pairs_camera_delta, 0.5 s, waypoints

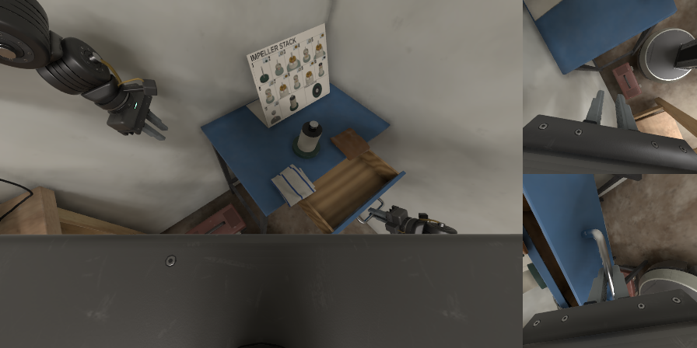R 461 160 730, -41 -17 90, 42 84 35, 12. L -287 -121 504, 21 33 92, -6 94 -32, 22. Base. Head 0 62. Camera 1440, 0 -47 -88

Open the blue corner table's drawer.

R: position x=+7 y=+11 z=-9 rotation rx=-0.3 ry=-0.2 rz=+0.3 grip=-12 | L: position x=-1 y=+1 z=-1 rotation rx=+0.1 ry=+0.1 rz=+0.0 | base forward=+0 left=+0 turn_left=+0.0
